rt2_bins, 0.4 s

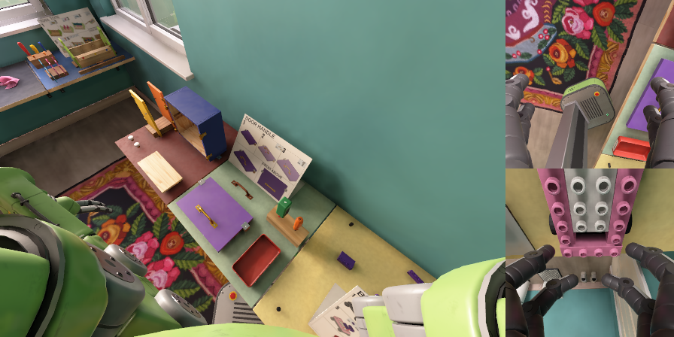R 38 -677 65, -30 -33 -90, 73 -68 0, 76, tips 19 -45 146, 18 47 147, -18 21 144, -18 -21 144. L 268 550 329, 0 0 -100, 90 -44 0, 126, tips 18 74 147, 18 -74 147, -18 -74 147, -18 74 147. Base. Camera 102 5 955, 56 4 -82, 8 -100 0

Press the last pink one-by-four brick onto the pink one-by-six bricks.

0 130 130 143 143 113 127 174 128 140 128 128 113 128 128 125 129 128 131 129 128 128 128 128 128 128 0 128 128 128 128 128 128 128 128 128 128 128 128 128 128 128
